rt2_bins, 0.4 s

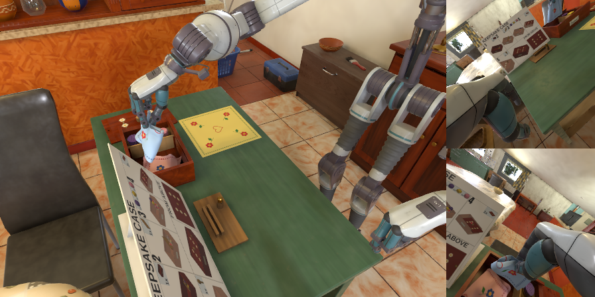R 847 -290 209, 21 -5 -98, 96 -20 22, 0, tips 21 45 153, 25 64 155, 9 56 79. L 552 327 105, -1 0 -100, -94 35 1, 33, tips 21 -21 153, 22 -95 155, 9 -54 93. Base. Camera 1061 368 695, -44 -60 -67, -81 59 0

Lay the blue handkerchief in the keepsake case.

0 144 123 89 125 115 128 255 128 128 128 128 128 128 128 128 128 128 128 128 128 128 128 185 128 128 128 128 128 128 128 128 128 128 128 128
